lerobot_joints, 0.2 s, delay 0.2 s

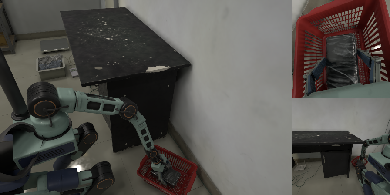R joints 0 110 -16 56 10 -8 48, 587 -146 65, 39 -23 -89, -73 -66 -15, 115. Torso joints 18. Camera 95 -671 1283, 38 68 -63, 89 -46 5
{"j1.pos": -0.1, "j2.pos": 110.3, "j3.pos": -15.9, "j4.pos": 55.7, "j5.pos": 10.2, "j6.pos": -8.4, "j7.pos": 48.2, "grip.pos": 83, "t1.pos": 18.3}

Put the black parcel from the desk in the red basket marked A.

{"j1.pos": 0.0, "j2.pos": 116.3, "j3.pos": -18.0, "j4.pos": 47.1, "j5.pos": 12.3, "j6.pos": -5.7, "j7.pos": 48.7, "grip.pos": 77, "t1.pos": 18.4}
